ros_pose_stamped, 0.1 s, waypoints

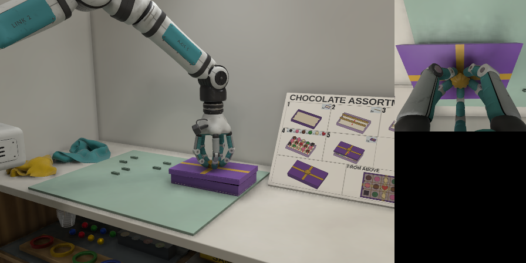R 681 -183 73, 0 0 -100, 69 73 0, 32, tips 0 -23 147, 22 -7 146, 14 20 147, -14 21 146, -24 -6 146. Base. Camera -159 -847 401, 74 64 -21, 65 -76 -1
pose: {position: {x: 0.6810, y: -0.1827, z: 0.0731}, orientation: {x: -0.370, y: -0.929, z: 0.002, w: 0.002}}
gripper: {position: 0.0323}
thumb: {thumb_x: 0.0000, thumb_y: -0.0228, thumb_z: 0.1465}
index: {index_x: 0.0223, index_y: -0.0065, index_z: 0.1457}
middle: {middle_x: 0.0140, middle_y: 0.0201, middle_z: 0.1471}
ring: {ring_x: -0.0143, ring_y: 0.0208, ring_z: 0.1465}
little: {little_x: -0.0235, little_y: -0.0062, little_z: 0.1457}
base: {forward: 0.0000, left: 0.0000, turn_left: 0.000}

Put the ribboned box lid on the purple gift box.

pose: {position: {x: 0.6811, y: -0.1832, z: 0.0681}, orientation: {x: -0.370, y: -0.929, z: -0.001, w: 0.002}}
gripper: {position: 0.0172}
thumb: {thumb_x: 0.0000, thumb_y: -0.0074, thumb_z: 0.1384}
index: {index_x: 0.0023, index_y: 0.0009, index_z: 0.1337}
middle: {middle_x: -0.0036, middle_y: 0.0003, middle_z: 0.1325}
ring: {ring_x: 0.0017, ring_y: 0.0016, ring_z: 0.1333}
little: {little_x: -0.0045, little_y: 0.0024, little_z: 0.1347}
base: {forward: 0.0002, left: 0.0004, turn_left: 0.000}
